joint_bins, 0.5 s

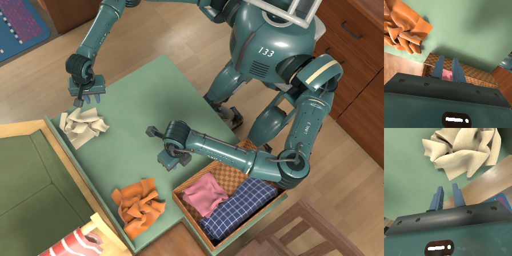R joints 102 31 -111 63 -74 82 -31, 588 -244 66, -1 -1 -100, 87 -50 0, 22. L joints 100 31 -91 87 99 -95 -25, 504 133 132, 0 0 -100, -99 -14 0, 20. Torso joints 248. Base. Camera 734 437 1212, -28 -31 -91, -79 61 4

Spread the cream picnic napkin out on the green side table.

112 119 131 109 122 119 66 52 124 97 128 118 127 134 169 47 128 128 128 128
